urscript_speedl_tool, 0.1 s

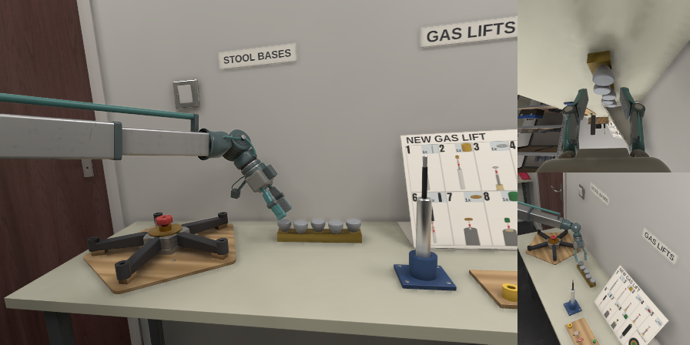R 51 261 842, 54 82 -19, 33 0 94, 53. Base. Camera 343, -1 17 98, 100 7 0

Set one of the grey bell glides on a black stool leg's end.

speedl(in_tool([0.041, -0.002, 0.046, 0.00, 0.00, 0.00]), a=5)
rq_move(113)
set_base([0.000, 0.000, 0.00])
